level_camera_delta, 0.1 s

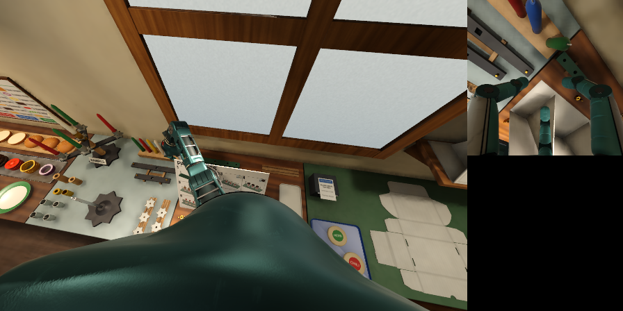R -277 723 415, 6 100 3, 99 -7 9, 64, tips 0 -40 152, 35 20 152, -35 20 152. Base. Camera 867, 0 86 51, 100 0 0

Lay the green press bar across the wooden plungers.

R544521513500491501499t500500500i500500500m500500500
